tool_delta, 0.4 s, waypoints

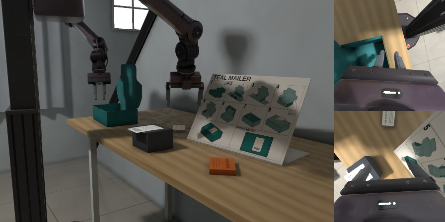R 64 168 1162, -3 94 34, 100 0 9, 109. L -331 187 1500, 7 94 -34, -98 0 -20, 28. Base. Camera 329, 0 17 99, 100 0 0

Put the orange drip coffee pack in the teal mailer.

R498500500500500500500 L502500500500500500500 B530392442
